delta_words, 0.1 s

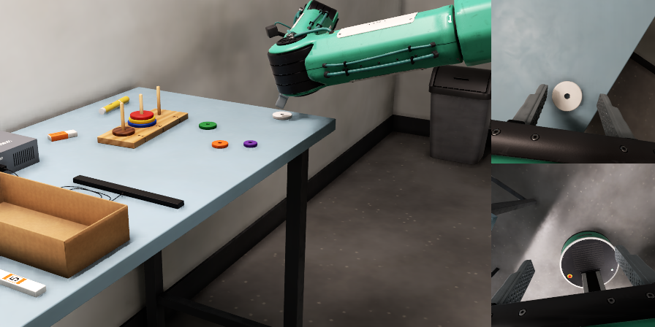R 509 194 1657, 0 100 0, 96 0 26, 110. L 90 464 1647, -38 92 5, 13 0 99, 68. Camera 510, 0 36 93, 100 0 0

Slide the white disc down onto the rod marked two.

R right 0 tipaway 0 L down 10 near 3 tipaway 0
